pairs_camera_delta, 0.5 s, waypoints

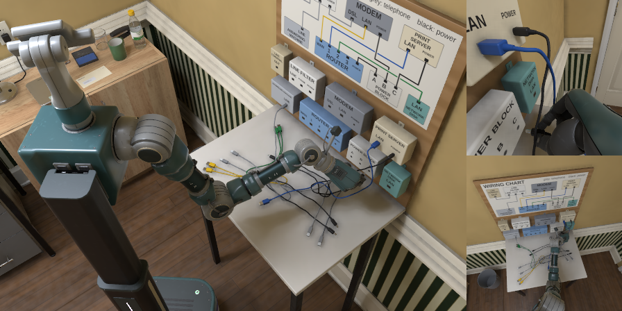R 414 70 1387, 60 16 78, 57 60 -56, 0, tips 15 37 125, 16 58 126, 6 45 63, -10 43 56, -22 42 51. Base. Camera 1248, -8 -64 -76

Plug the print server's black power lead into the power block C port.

position x=+0 y=-1 z=+0 rotation rx=+0.3 ry=+0.2 rz=+0.4 thumb thumb_x=+1 thumb_y=+13 thumb_z=-4 index index_x=+2 index_y=-13 index_z=-4 middle middle_x=+0 middle_y=+0 middle_z=+0 ring ring_x=+0 ring_y=+0 ring_z=+0 little little_x=+0 little_y=+0 little_z=+0 | base forward=+0 left=+0 turn_left=+0.0
